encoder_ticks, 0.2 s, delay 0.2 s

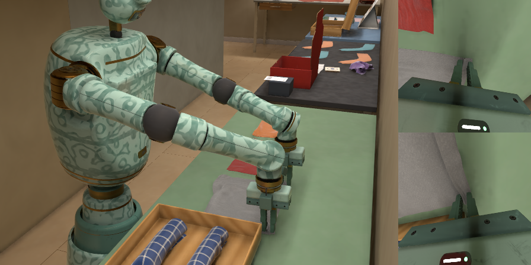R joints 95 18 -114 55 -102 77 -77, 628 -187 815, 5 -1 -100, 100 1 5, 12. L joints 76 3 -66 45 88 -102 -22, 626 74 817, 6 -1 -100, 100 -2 6, 12. Torso joints 288. Base. Camera 813 -1222 1512, -32 87 -38, 94 35 0
3126,2257,752,2669,888,2918,1178,12,2910,2080,1294,2555,3052,884,1802,12,288,0,0,2048

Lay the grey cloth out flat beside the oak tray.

3114,2224,749,2596,913,2960,1113,7,2927,2035,1305,2447,3068,881,1747,7,288,0,0,2048
